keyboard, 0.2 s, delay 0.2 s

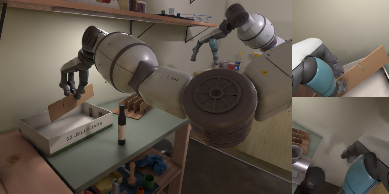R 325 135 1008, 0 100 0, -66 0 75, 119, tips 21 -14 152, 30 130 154, 6 130 155. L -271 255 698, -9 100 2, 92 9 -37, 0, tips 22 -45 153, 30 -65 153, 6 -63 154. Base. Camera 408, 2 34 94, 100 -5 0

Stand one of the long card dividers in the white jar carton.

L> a9 s2 e4
